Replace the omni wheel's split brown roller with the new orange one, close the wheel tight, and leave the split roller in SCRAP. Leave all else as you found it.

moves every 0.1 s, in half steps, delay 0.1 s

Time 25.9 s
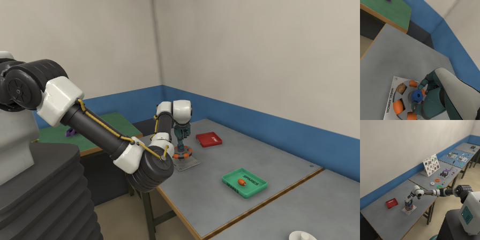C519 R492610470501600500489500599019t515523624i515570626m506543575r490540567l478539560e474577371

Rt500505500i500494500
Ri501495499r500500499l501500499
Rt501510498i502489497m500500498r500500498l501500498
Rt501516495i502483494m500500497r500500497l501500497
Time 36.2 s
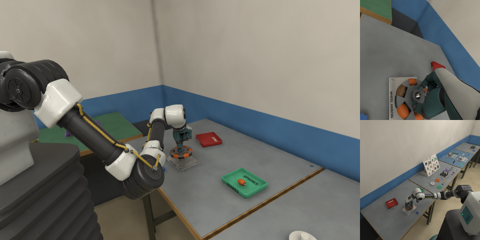C519 R492614470500600500515500599015t515526624i515566625m507544564r490541557l478541552e467583371

R497490500m500500499r499502499
R497482500
R499468499
R499458499
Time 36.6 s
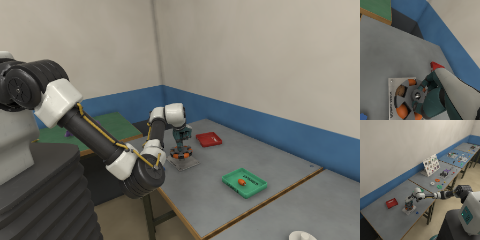C519 R492612470501600500515500599015t515526624i515566625m507545563r490543556l478541551e467582371

R497458500
R497466500
R497480500
hold
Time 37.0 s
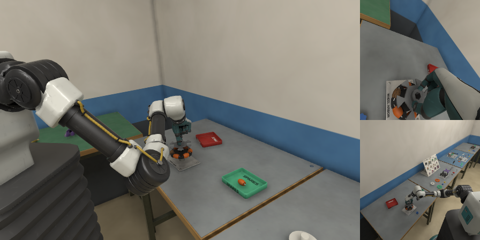C519 R492605470501600500515500599015t515526624i515566625m507545563r490543556l478541551e471579371

hold
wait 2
R519496504
R541496508
R573494513
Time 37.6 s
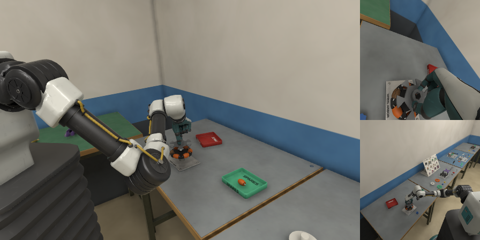C519 R493605470500600500515500599015t515526624i515566625m507545563r490543556l478541551e472578371

R593496515
R598508515
R590524515
R571546512
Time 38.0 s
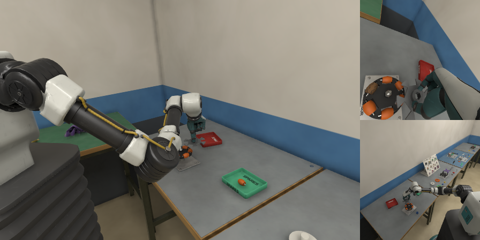C519 R511606473500600500515500599015t515526624i515566625m507545563r490543556l478541551e478572376

R551562509500500500500
R528568505
R514564502
R506550500
